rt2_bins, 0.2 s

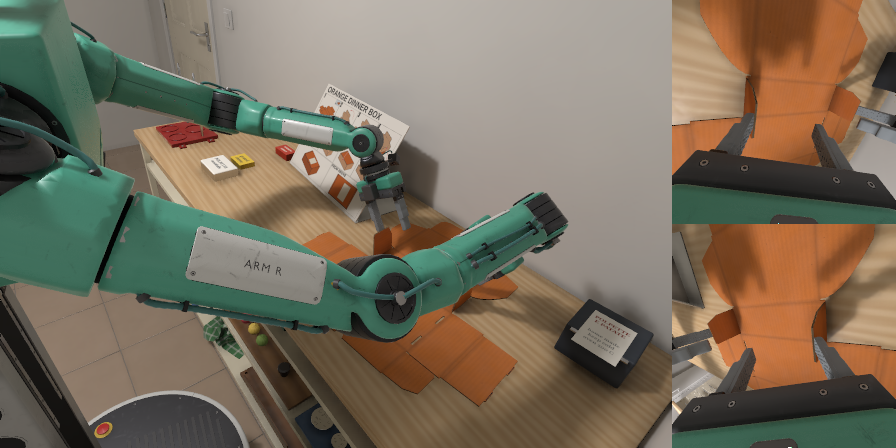R 752 -164 924, -15 50 -85, 25 -82 -52, 78. L 696 20 923, 16 -49 -86, 25 -82 52, 77. Base. Camera 209 -625 1474, 38 73 -57, 90 -43 5

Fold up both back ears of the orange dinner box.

0 126 138 113 128 128 128 120 133 116 113 129 129 128 108 128 128 128
